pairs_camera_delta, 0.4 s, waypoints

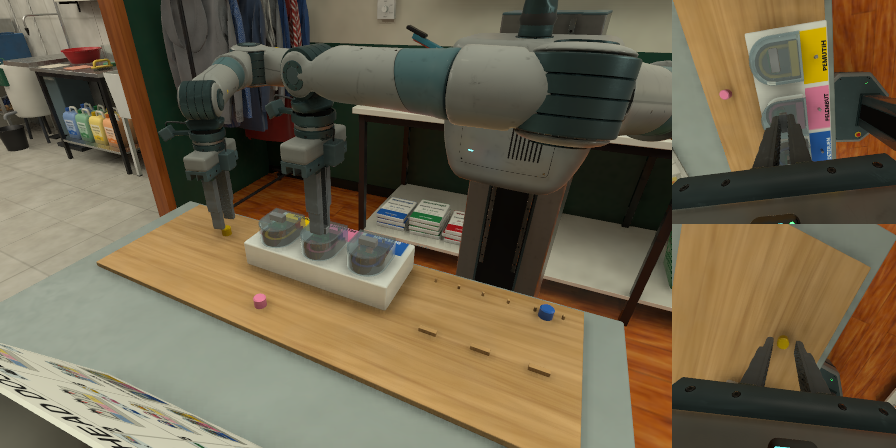R -250 -12 881, 3 86 50, 25 -49 83, 36. L -29 0 707, 3 86 50, 49 -45 75, 12. Camera 1327, -3 -86 -50

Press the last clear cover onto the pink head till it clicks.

R: position x=+0 y=+0 z=+0 | L: position x=+1 y=+11 z=+6 rotation rx=-0.2 ry=+0.1 rz=-0.1 grip=-12
